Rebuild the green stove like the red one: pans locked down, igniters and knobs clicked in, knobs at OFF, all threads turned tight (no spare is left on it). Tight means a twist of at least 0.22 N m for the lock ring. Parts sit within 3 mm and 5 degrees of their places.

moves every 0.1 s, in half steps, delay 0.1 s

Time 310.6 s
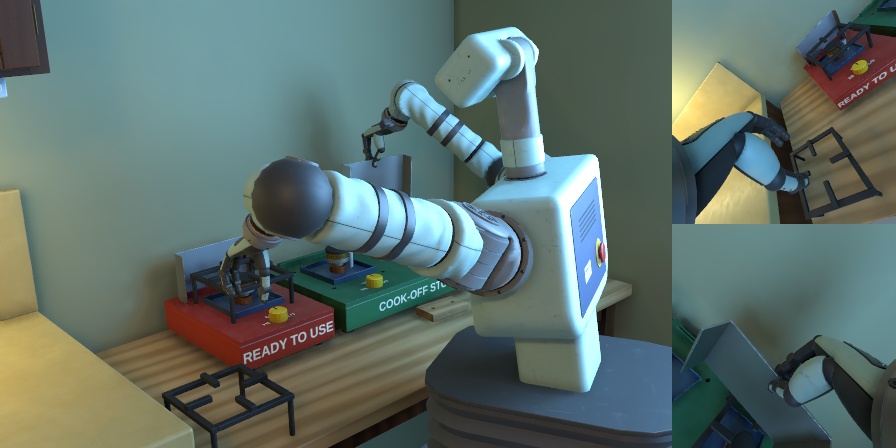C517 R515602720491599506434490574000t514529603i519538604m505537603e593605680 L459617545500600500580500440050t513492604i520429605m506429606e485556458

R390490483501490503500
R389494482501490503500
R391500482503490502500
R399514482503492502500
R411532485502492501500
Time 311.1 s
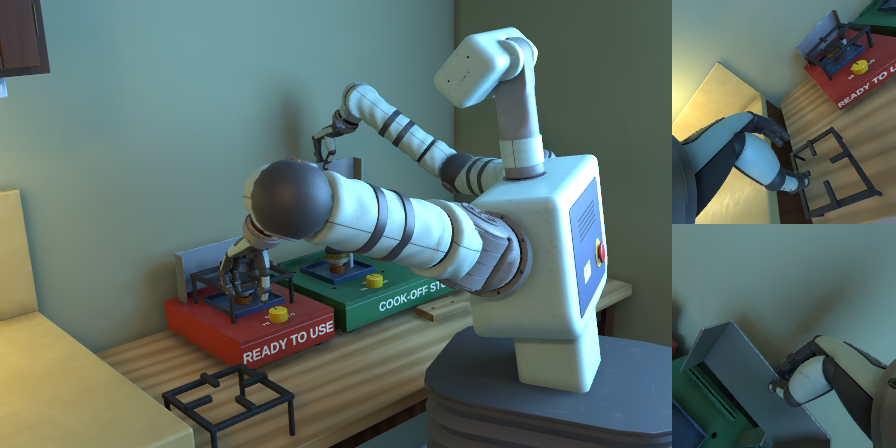C517 R485603717490599504427490568000t514529603i519538604m505537603e566601676 L459617545500600500580500440050t513492604i520429605m506429606e486556458

R446562490
R482590495t502537475i493479485
R501592498
R504576498
R502554497
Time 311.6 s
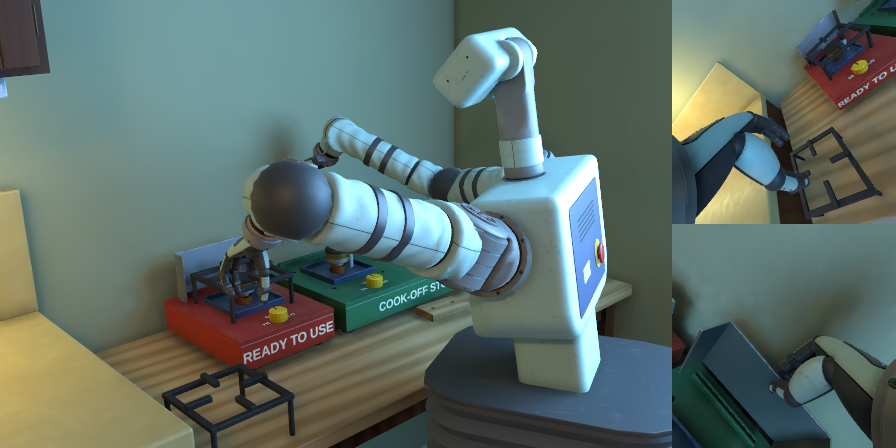C517 R475623716490599505426489566000t514529603i519538604m505537603e560608671 L459617545500600500580500440050t513492604i520429605m506429606e486556458

R502534497
R501512496
R501500498
hold
hold
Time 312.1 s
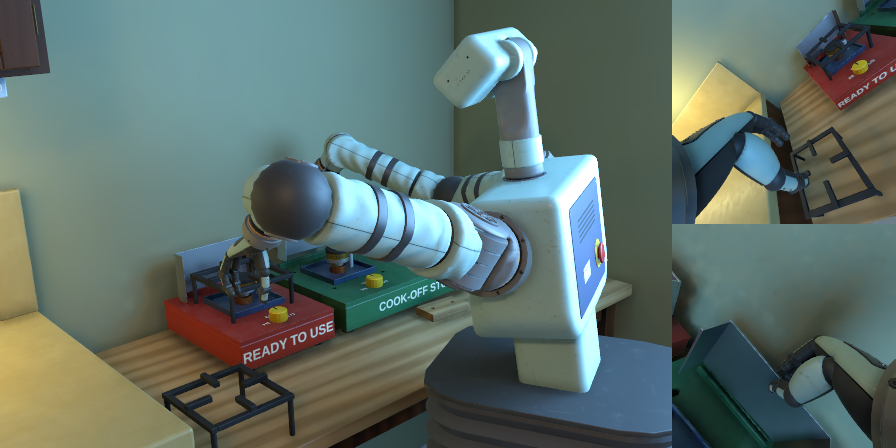C517 R475631716490599505426489566000t514529603i519538604m505537603e562613671 L459617545500600500580500440050t513492604i520429605m506429606e486556458

R502494497
hold
R501498498
R499506497498502496500
R498510496497502493500
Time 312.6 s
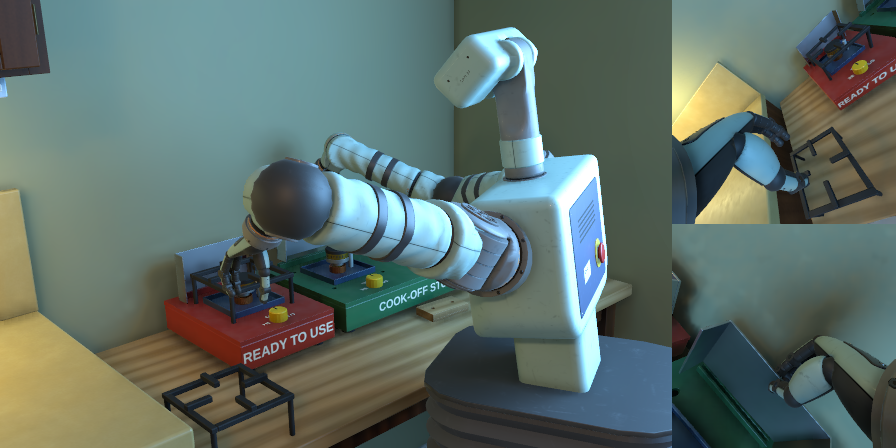C517 R475631716490599505426490566000t514529603i519538604m505537603e562613671 L459617545500600500580500440050t513492604i520429605m506429606e486556458

R499510497
R501512498
R503516499
R504516498
R502512497
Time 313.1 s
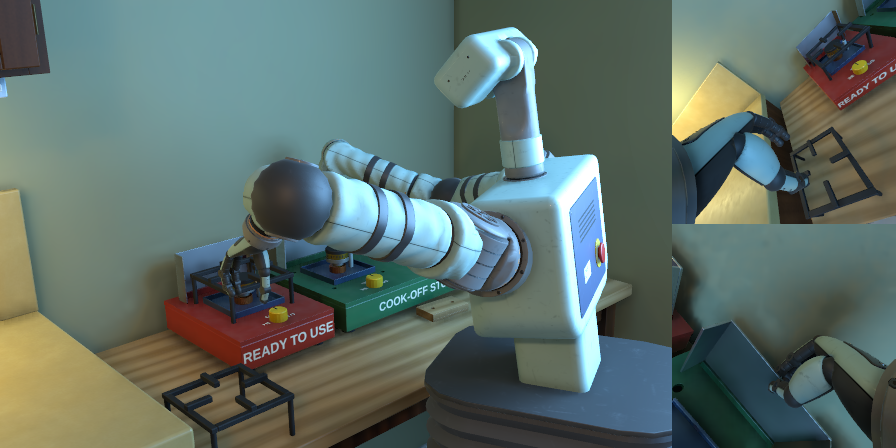C517 R474636716493600504426492567000t514529603i519538604m505537602e560613670 L459617545500600500580500440050t513492604i520429605m506429606e486556458

R501502498
hold
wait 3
R504496498
hold
R504494498
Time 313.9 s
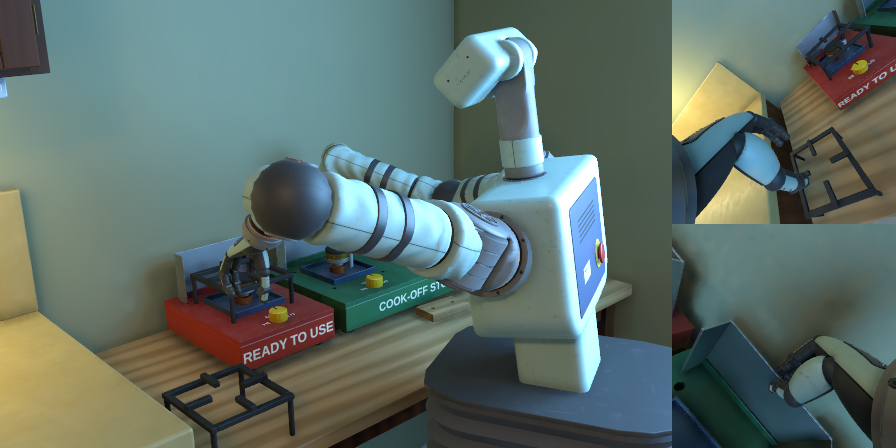C517 R474638716493600504426492567000t514529602i519538604m505537603e561614670 L459617545500600500580500440050t513492604i520429605m506429606e486556458

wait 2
Rt501531484i495483490m499488492
R504494498t500511496i498494497m499496497
Rt500499500i500501500m500501500
R504492498t500499500i500501500
R503480499t500499500i500502500m502502500
R504466498t500499499i500502499
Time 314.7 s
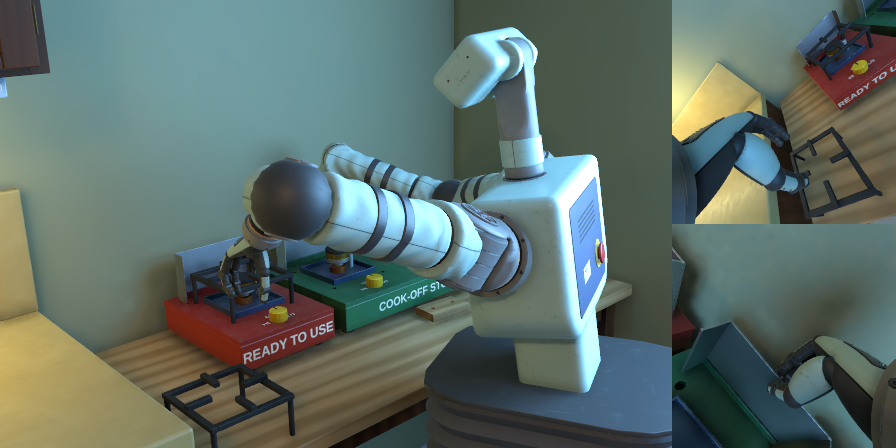C517 R474637716493600504426492567000t514527603i519540604m504539603e561614670 L459617545500600500580500440050t513492604i520429605m506429606e486556458

R511450488500498500500t499498500i500504500m500505500
R521440476500494500500i501504500m500504500
R535446459498492499500t499500501i501506501m500508501
R551456443498490496500t499502501i501505501m500507502
R558466436498488496500t499503501i500505501
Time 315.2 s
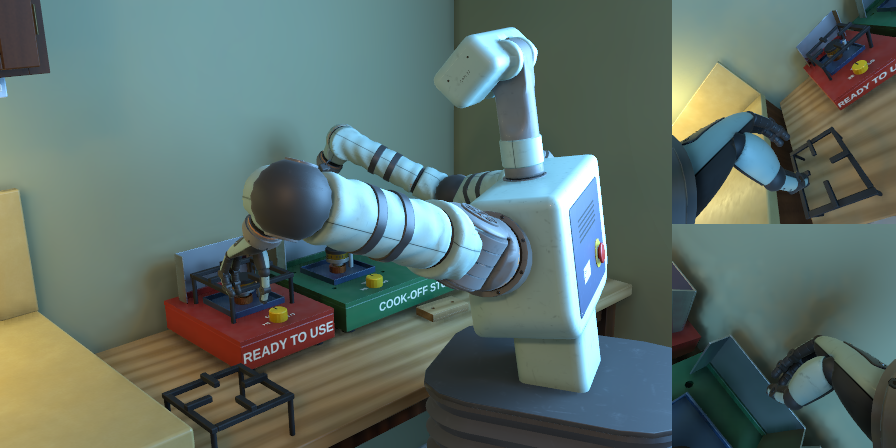C517 R479625711493600503424492564007t513525603i519545604m505544603e564612672 L459617545500600500580500440050t513492604i520429605m506429606e486556458

R561474432496486495500i500503501m500503501
R562480431496486495500
R563484429496488495500
R561488428497488493500
R560492430496488495500
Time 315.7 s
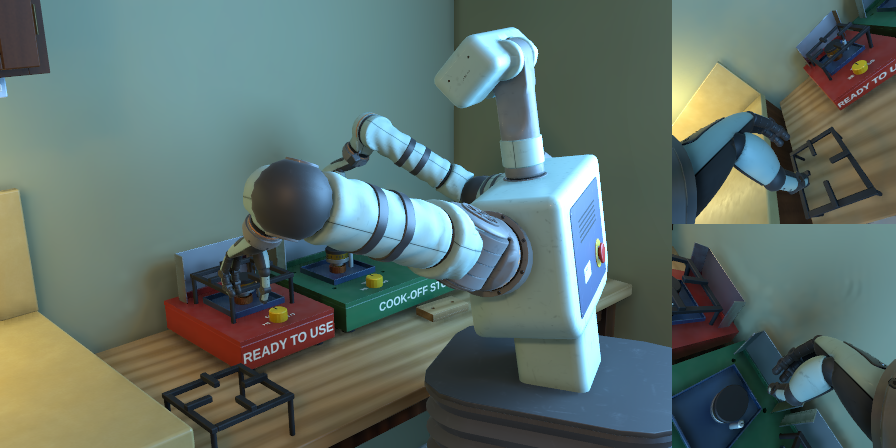C517 R495619692496600502416495555010t513527604i520550606m505550605e580614676 L459617545500600500580500440050t513492604i520429605m506429606e486556458

R554496438498488496500
R547502449498490496500
R533506462498492496500e523502501
R521506476e511508498
R511504488497498498500e506504499
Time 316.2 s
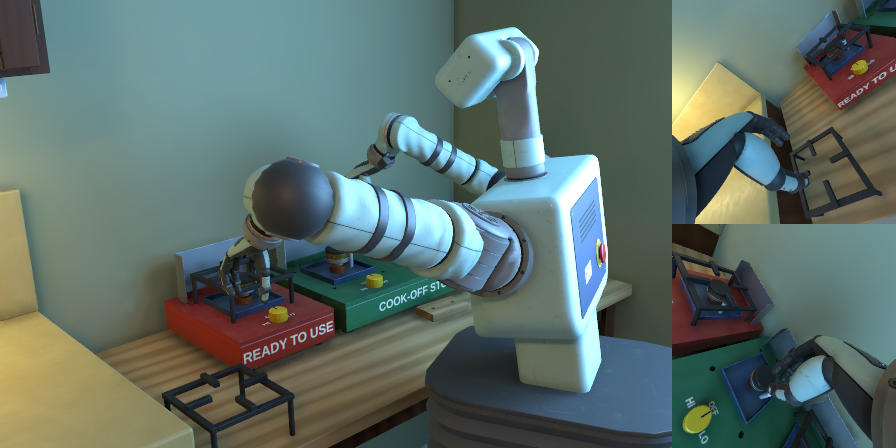C517 R508619677499600501411498546010t513528604i520550606m505550605e592613678 L459617545500600500580500440050t513492604i520429605m506429606e486556458

hold
hold
hold
B502504500
B506515500
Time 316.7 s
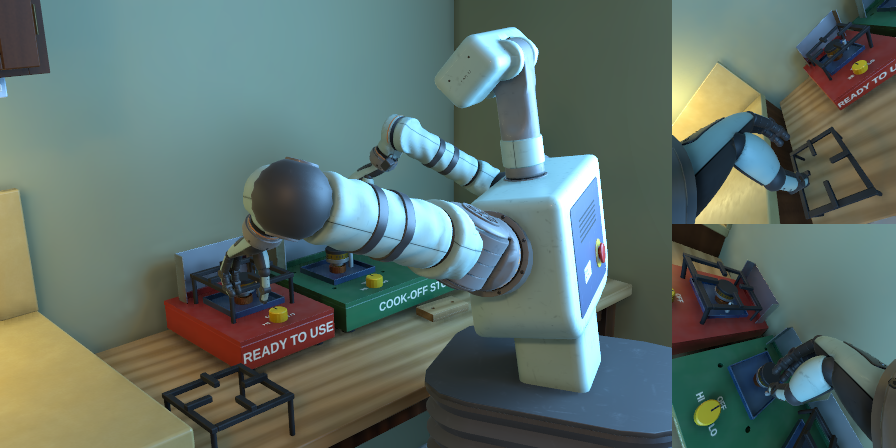C517 R509620676500600500411500545010t513528604i520550606m505550605e593613678 L459617545500600500580500440050t513492604i520429605m506429606e486556458

B512529500
B517540500
B519544500
B518541499
B515532499
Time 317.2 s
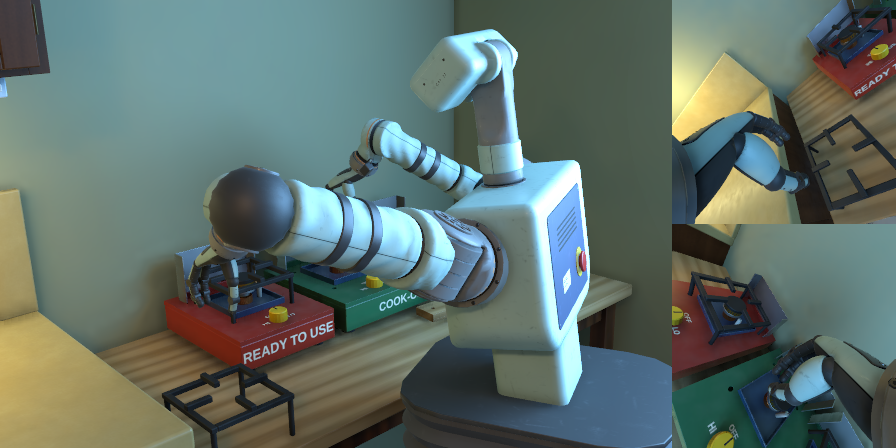C517 R495620664500600500411500545010t513528604i520550606m505550605e578613667 L445618533500600500580500440050t513492604i520429605m506429606e472556446

B508518500
R517500511
hold
hold
hold
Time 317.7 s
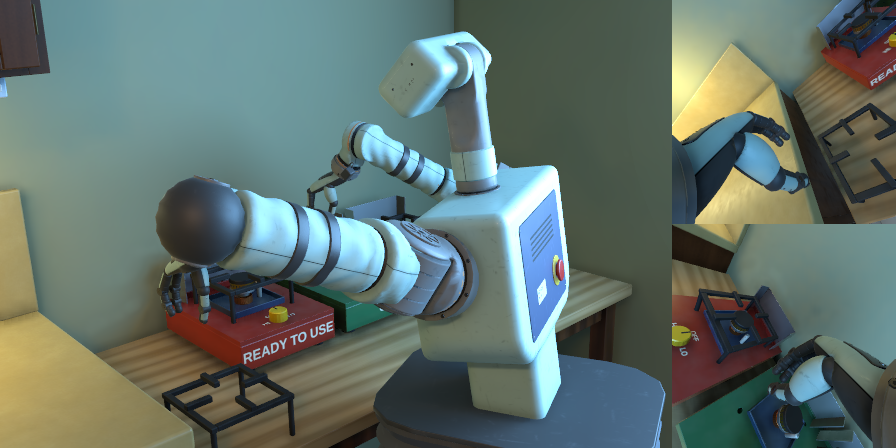C517 R489620658500600500411500546010t513528604i520550606m505550605e573613660 L439617528500600500580500440050t513492604i520429605m506429606e464556441

hold
hold
hold
hold
hold
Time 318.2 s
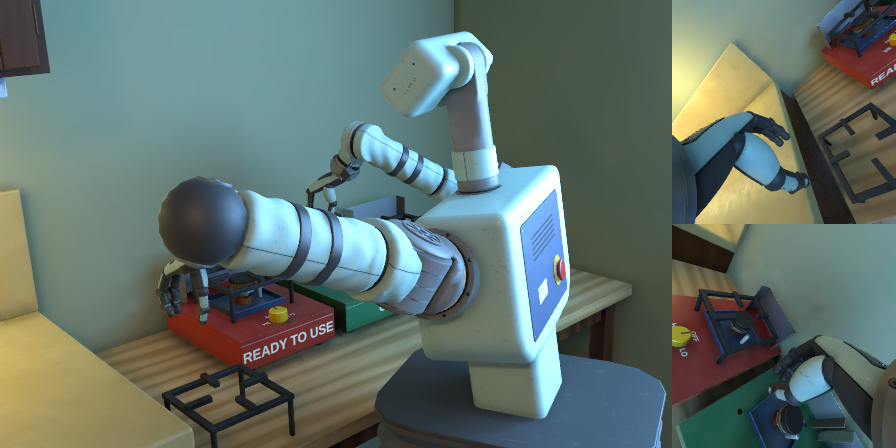C517 R487620658500600500411500546010t513528604i520550606m505550605e572613660 L437617527500600500580500440050t513492604i520429605m506429606e464556441

hold
R495490487500502500500t500495500i500506499m501507500 L487494498
R488482472t500489500i500512499m501512500 L472492495500498500500
R478482454500504500500t500484500i500517500m500517500 L457490478500492500500
R470486434498508499500t500482500i500518500m500518500 L448490460500488500500
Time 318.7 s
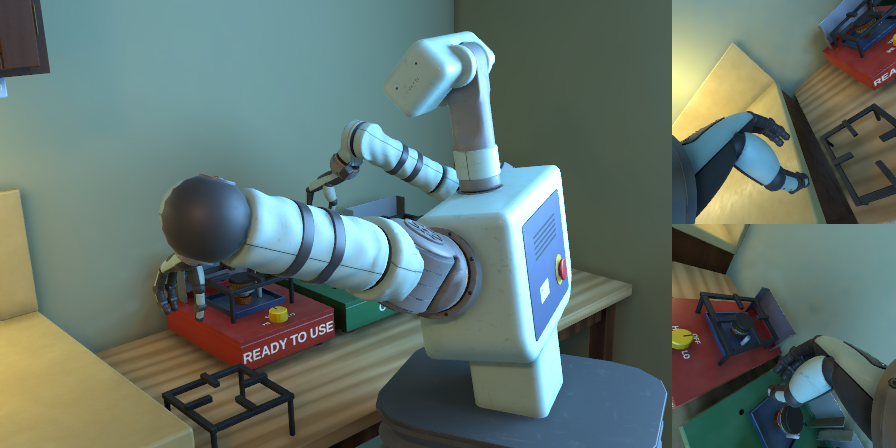C517 R487618655500600500411500546019t512524604i520555605m506556605e570611661 L435616527500600500580500440050t513492604i520429605m506429606e464556441

R463490419498508499500t500481500i500518500m500518500e430476496 L439496444500486500500
R457494410498508499500t500482500i500517500m500517500e420482489 L432502439502486501500
R457498407498510499500e415480483 L437506447501488503500
R458502409498510499500e414478478 L449510458499488502500
R457506410498510499500e413480472 L466514472
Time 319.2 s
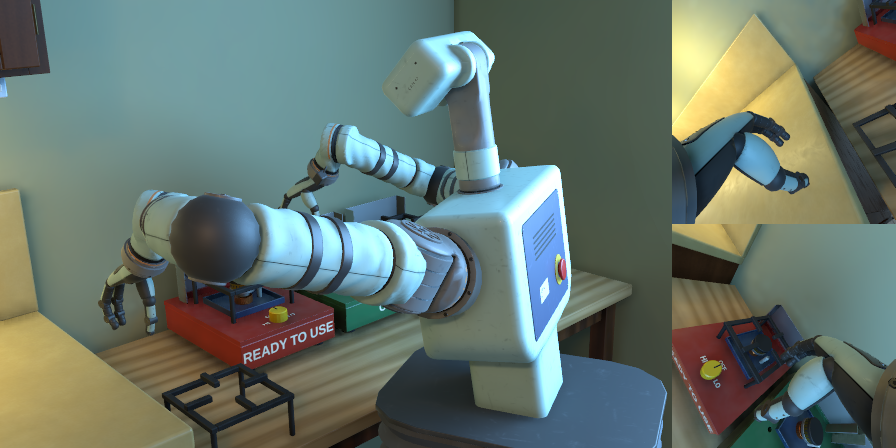C517 R476617634502600499416502554072t512497605i520582605m506582605e551604659 L418617514500600500587500450050t513492604i520429605m506429606e467559435

R459506411498510499500e414480463 L481512485499496502500
R460508410498508499500 L493506493499496502500
R460510410497508501500
R459514411497510501500e422488444
R459516411497510501500e425494437
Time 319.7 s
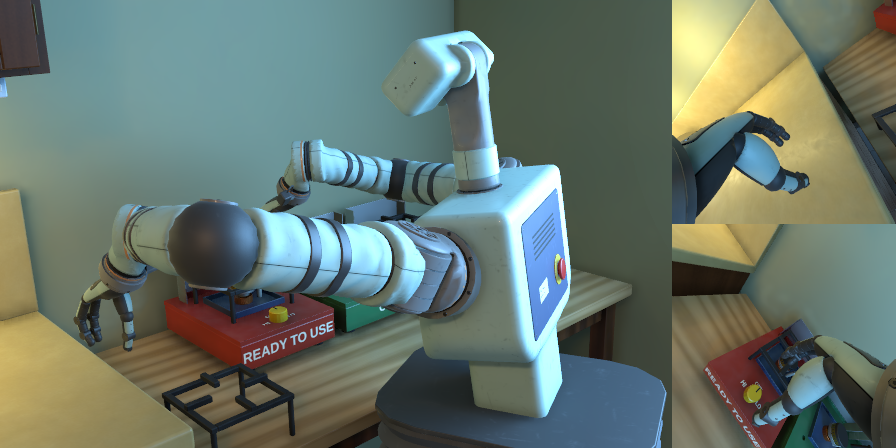C517 R463620609503600498421504561076t512495604i520584605m505583605e528596649 L412620510500600499589500455050t513492604i520429605m506429606e467561435

R459518411498508499500e430496433
R459520414498508499500e436498427
R461524415497510501500e443506425
R464528415499510502500e450512420
R464534418499508502500e457520417
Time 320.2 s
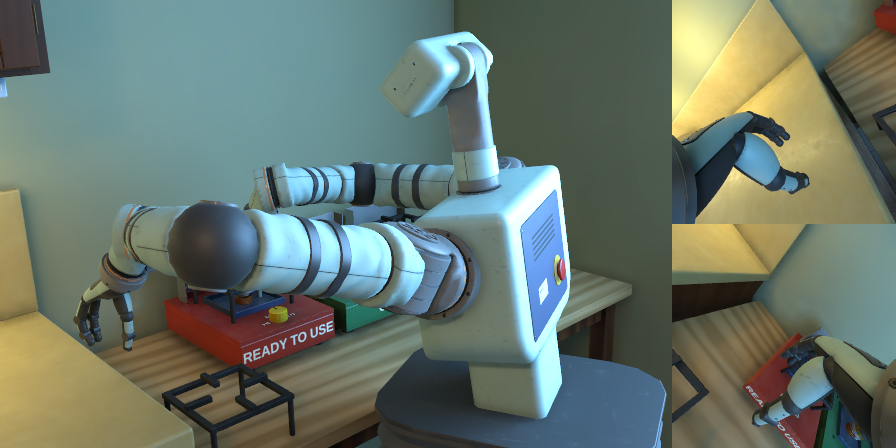C517 R450626584505600497427505568076t512495604i520584605m505583605e508594630 L412620510500600500589500455050t513492604i520429605m506429606e467561434

R463538419497508501500e464528415
R464548425497508501500e471532415
R468556433497508501500e478518422
R477558448497506501500e487518438
R486556467497506501500
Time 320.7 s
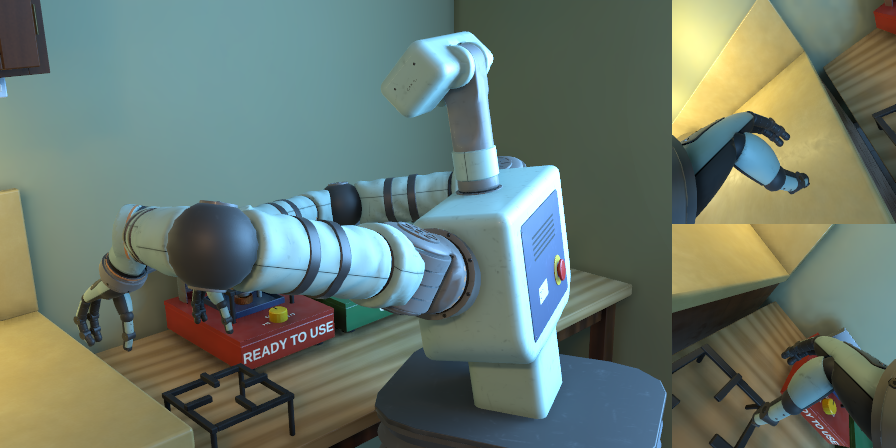C517 R439639562505600496433506574076t512495604i520584605m505583605e498598606 L412620510500600500589500455050t513492604i520429605m506429606e467561435

R494546484
R499532494
R503514499
R503502502499502502500
hold
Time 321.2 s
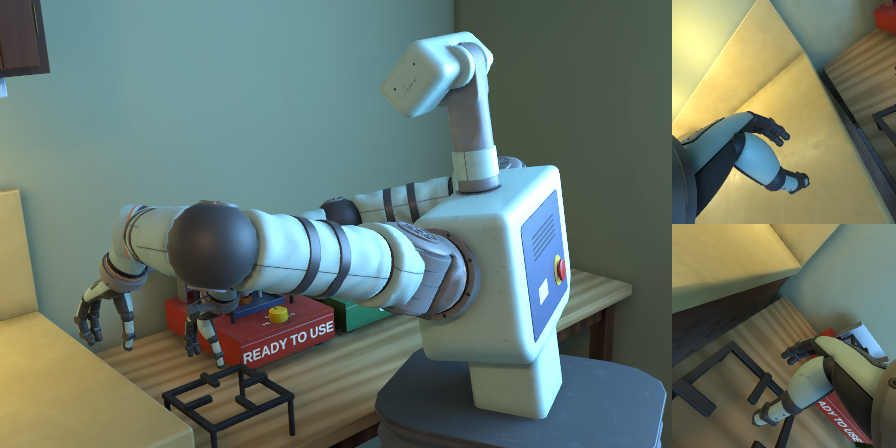C517 R437651557505600495436507576076t512495604i520584605m505583605e498604600 L412620510500600500589500455050t513492604i520429605m506429606e467561435

hold
hold
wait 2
R502496504
hold
hold
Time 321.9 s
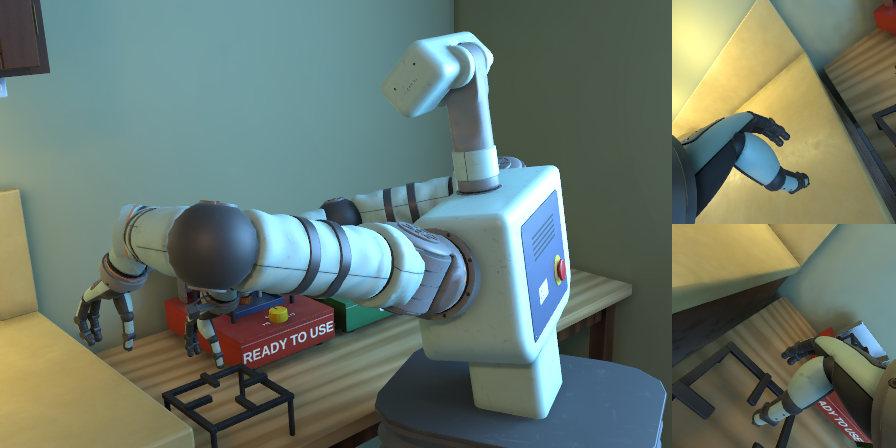C517 R437651558505600495436507577076t512495604i520584605m505583605e498604600 L412620510500600500589500455050t513492604i520429605m506429606e467561435

hold
R507514497500498500500t500506500i500495500m500495500
R508530496
R507536497i500495500m500495500
R504536501t500505500i500495500m500495500
R503528499t500505500i500495500m500495500
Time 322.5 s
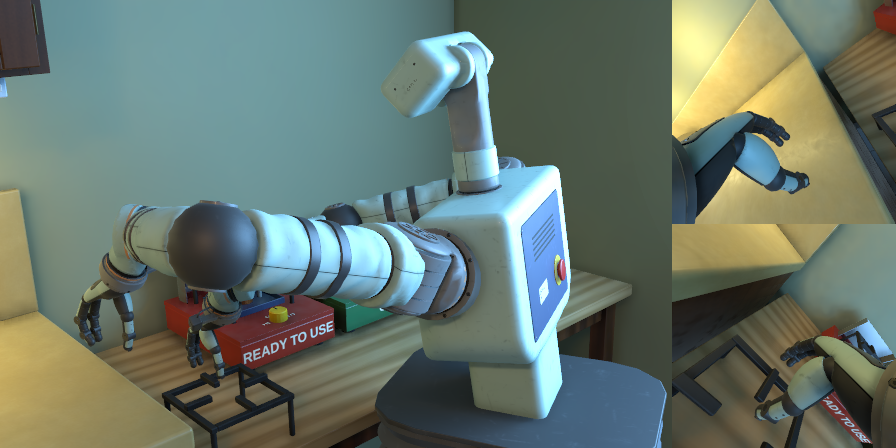C517 R437657557505600495436507576065t513501604i520579605m505579605e499607599 L412620510500600500589500455050t513492604i520429605m506429606e467561435

R504520501t500505500i500495500m500495500
R503508502t500505500i500495500m500495500
Rt500505500i500495500m500495500
Rt500505500i500495500m500495500
Rt500504500i500495500m500495500
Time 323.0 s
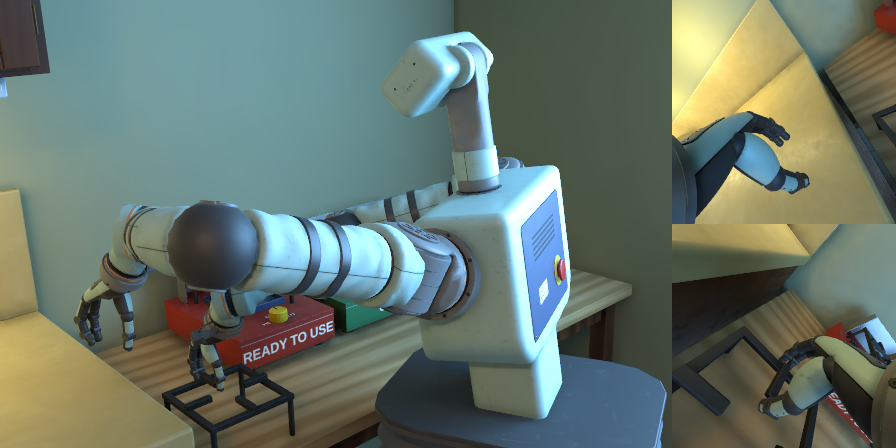C517 R437662557505600495436507576051t513507604i520571605m505571605e499610599 L412620510500600500589500455050t513492604i520429605m506429606e467561435

Rt500499500i501500500m500495500
Rt501516498i500493499m500493498
Rt503533492i499484498m500486496
Rt505545483i498477495m499479493
hold
Rt505545482i498475494m499477492
hold
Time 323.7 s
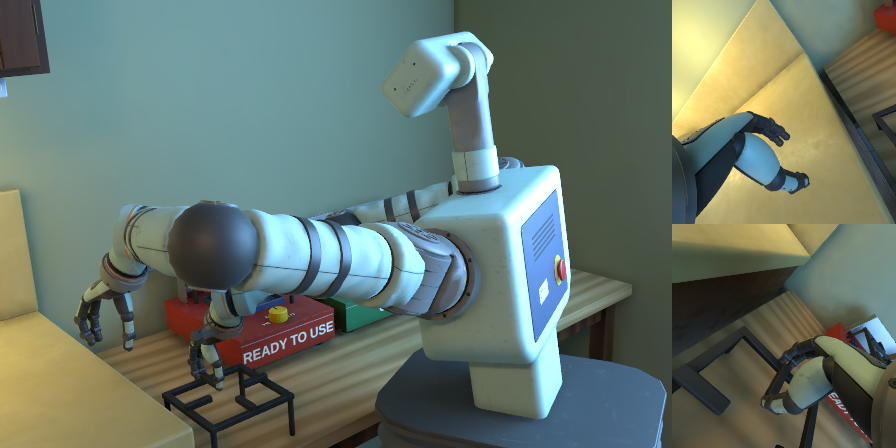C517 R437662557505600495435507576044t513512604i520568605m505568605e499610599 L412620510500600500589500455050t513492604i520429605m506429606e467561435

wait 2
R503488499
R503476499
R503458502
R503442502
R505424503
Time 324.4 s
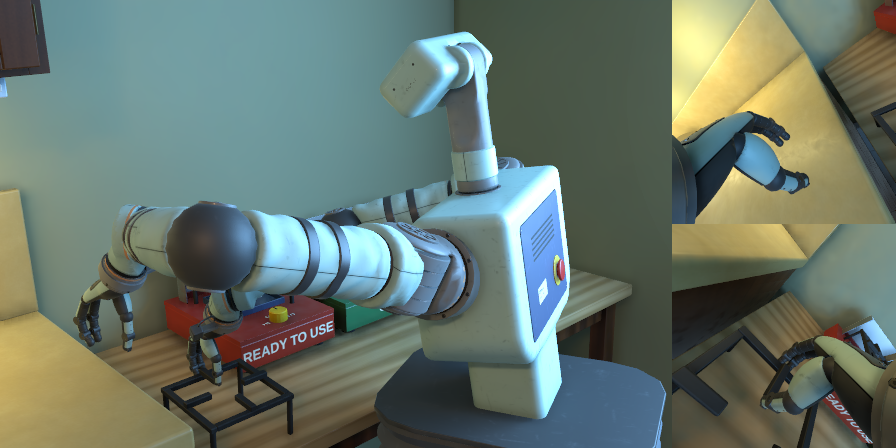C517 R437658557504600495436506576044t513511605i521568605m505568605e499608599 L412620510500600500589500455050t513492604i520429605m506429606e467561435

R508402510
R512394525497500498500
R515396539e502430543
R521404555e509424554 L503496502
R524410567e518434563
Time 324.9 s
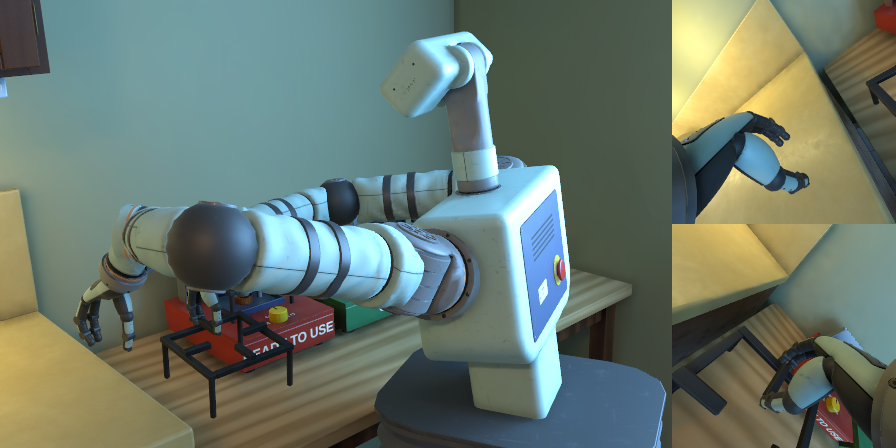C517 R439635562504600495435506576044t513511605i521568605m505567605e498594606 L412620510500600500589500455050t513492604i520429605m506429606e467561434

R526420576496500495500e525450566
R529428582e532460567
R531434586e538468569
R531440589e541476567
R532446592e547482566
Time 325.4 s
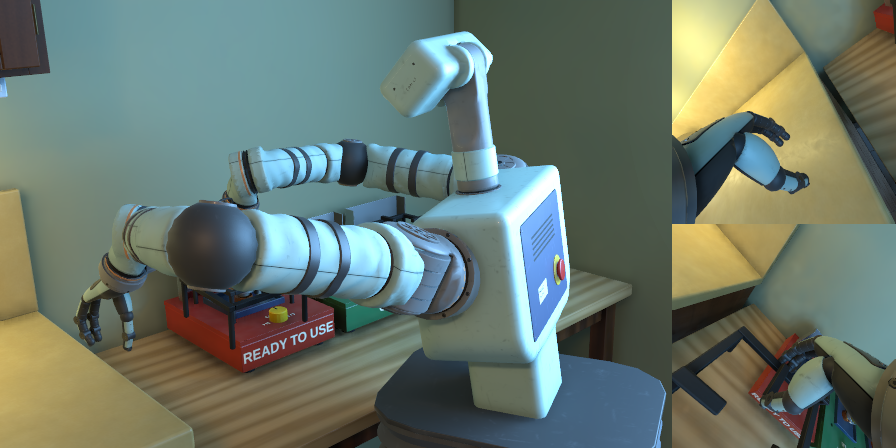C517 R446616583504600494435507576044t513511605i521568605m505567605e506580625 L412620510500600500589500455050t513492604i520429605m506429606e467561434

R532452595e549488563
R533456597496500495500e553492560
R535460599e555500557
R535462599
R535466599
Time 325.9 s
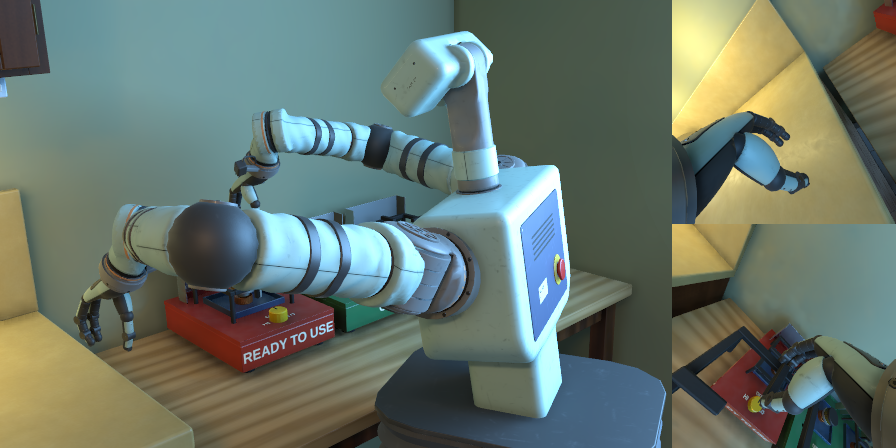C517 R454604608506600493435509576044t513511605i521568605m505567605e521577643 L412620510500600500589500455050t513492604i520429605m506429606e467561434

R535470599
R535472599497500498500t503545481m499478493e556516538
R536476600e551522532
R535480599498502496500
R535482599
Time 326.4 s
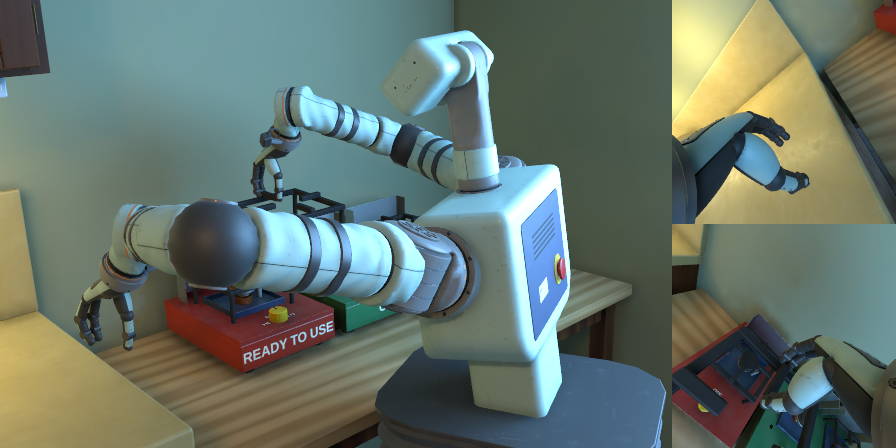C517 R463598636506600492435510575044t513511605i521568605m505568605e538580655 L412620510500600500589500455050t513492604i520429605m506429606e467560434

R535484599497500498500
R535488599e538522516
R535490599e527522511
R535496599498500496500
R534498596
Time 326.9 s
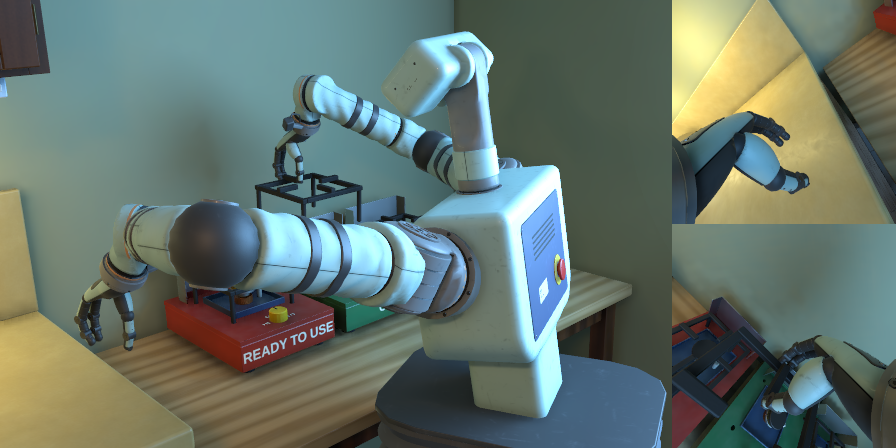C517 R472596664506599491435511576044t512511605i521568605m505568605e550585660 L412620510500600499589500455050t513492604i520429605m506429606e467561434

R534504596
R534510596e506524502
R532520592e500530500
R529534585498502496500
R524554567
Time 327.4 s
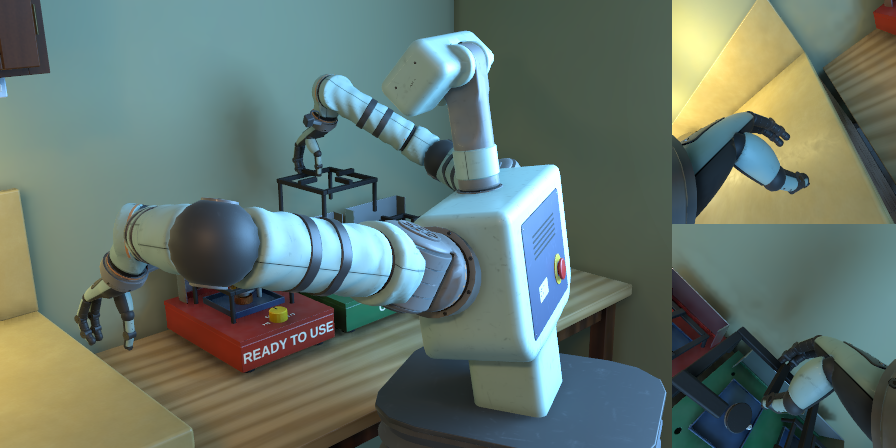C517 R482601692507599490435512575044t512511605i521568605m505568605e556591662 L412620510500600499589500455050t513492604i520429605m506429606e467561434

R517572546t506545481i497475494m500477493
R510588521
R503594502
R500586493
R500570493
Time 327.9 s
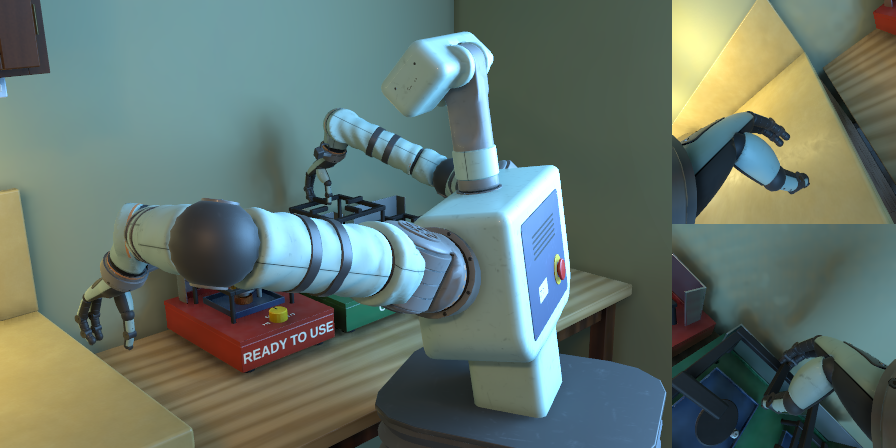C517 R486623704508599490436513576044t512511605i520568605m506568605e561602662 L412620510500600499589500455050t513492604i520429605m506429606e467561434

R502546494
R502526494
R502508494
hold
hold
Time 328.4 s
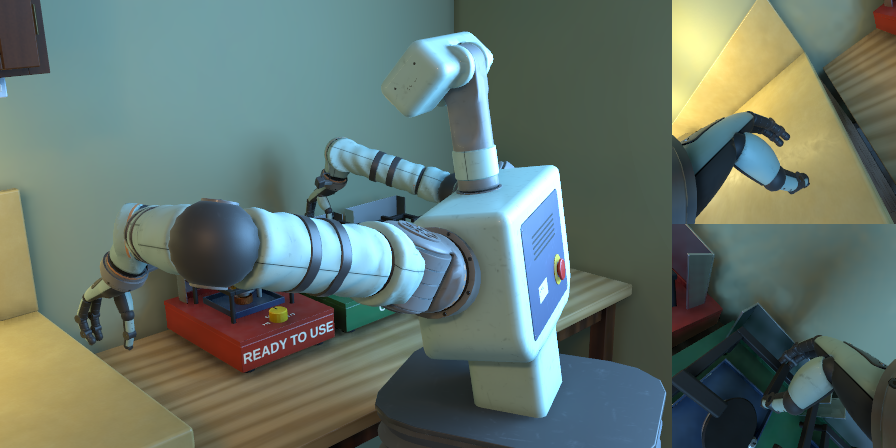C517 R485637703508599490436512576044t512511605i520568605m506568605e564608661 L412620510500600499589500455050t513492604i520429605m506429606e467561434

hold
R502492497t507545481
R502496497496500495500
R501502496495504494500
R499504494496504495500
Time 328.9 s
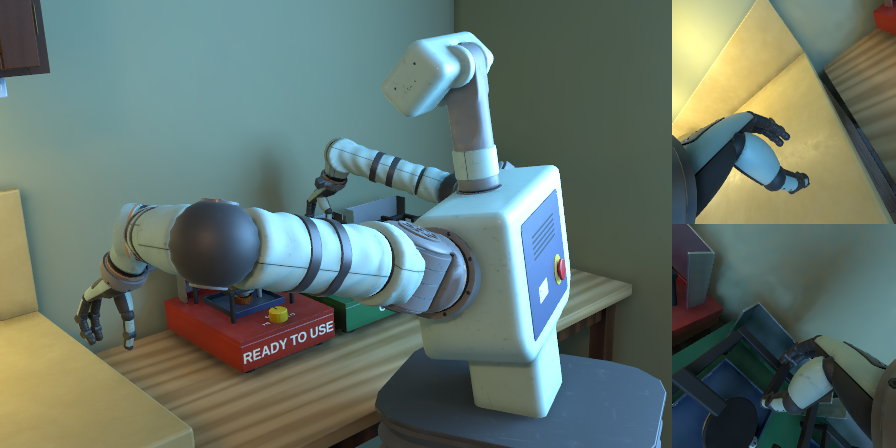C517 R486638703509599490436514576044t514511605i520568605m506568605e563608661 L412620510500600499589500455050t513492604i520429605m506429606e467561434

R501506496498502496500
R502506497
R502504497495500497500
R502504497
R501508496t502545481m499479494
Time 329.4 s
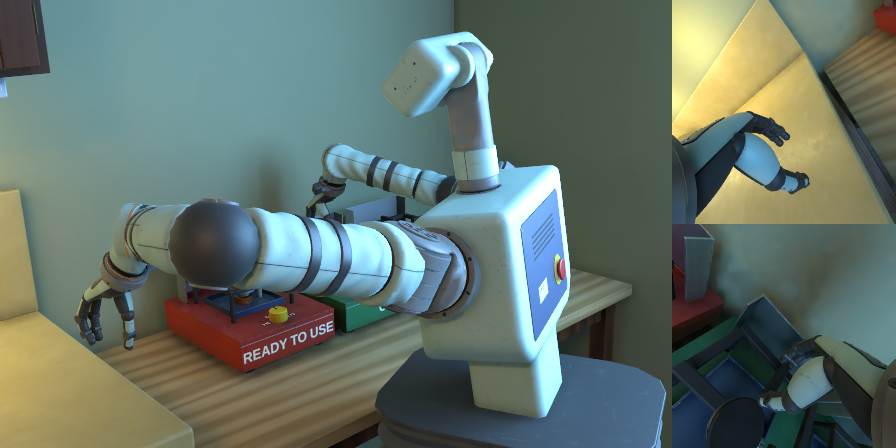C517 R485641703511599488438516577044t516511605i520568605m506567605e562609661 L412620510500600499589500455050t513492604i520429605m506429606e467561434

R502514497
R503516499
R504514501
hold
hold
